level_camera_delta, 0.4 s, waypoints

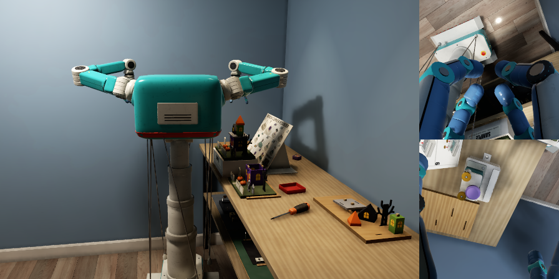R 155 307 2270, 0 100 -1, -95 0 30, 126, tips 0 -73 123, 97 0 108, 0 72 123, -97 0 108. L -475 302 2254, -1 100 -1, -42 0 91, 20, tips 0 17 123, 17 0 123, 0 -17 123, -17 0 123. Base. Camera 658, 0 23 97, 100 0 0

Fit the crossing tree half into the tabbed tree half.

R503499497501500500500t500500500i500500500m500500500r500500500 L503498497500500500501i500500500m500500499r499500500 B452501503
